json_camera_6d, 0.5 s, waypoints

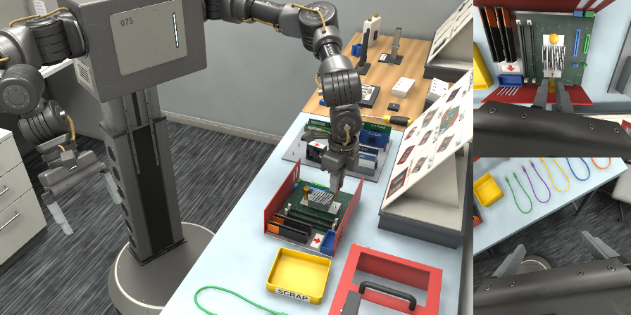R -301 116 929, 38 89 26, -66 45 -60, 110. L 264 74 1173, 3 81 59, 63 -47 61, 17. Base. Camera 857, -3 -81 -58
{"right": {"position": [-0.301, 0.116, 0.929], "rotation": [0.649, -0.058, -0.759, -0.660, 0.454, -0.599], "gripper": 0.110}, "left": {"position": [0.264, 0.074, 1.173], "rotation": [-0.773, -0.353, 0.528, 0.634, -0.470, 0.614], "gripper": 0.017}, "base": [0.000, 0.000, 0.000]}

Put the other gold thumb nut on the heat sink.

{"right": {"position": [-0.301, 0.115, 0.929], "rotation": [0.649, -0.058, -0.759, -0.660, 0.454, -0.599], "gripper": 0.110}, "left": {"position": [0.267, 0.092, 1.186], "rotation": [-0.775, -0.344, 0.531, 0.631, -0.471, 0.617], "gripper": 0.014}, "base": [0.000, 0.000, 0.000]}
